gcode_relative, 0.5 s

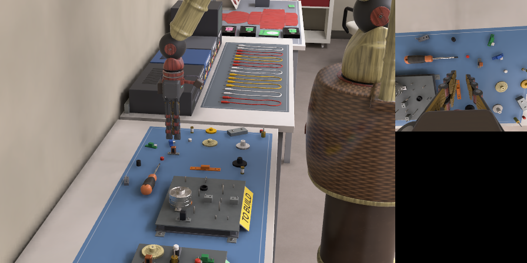R 600 136 120, -1 1 -100, 19 -98 -1, 25. Base. Camera -22 1661 847, 31 -86 -41, -94 -34 0

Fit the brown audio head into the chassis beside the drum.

G91 G1 X28.9 Y-61.9 Z-46.4
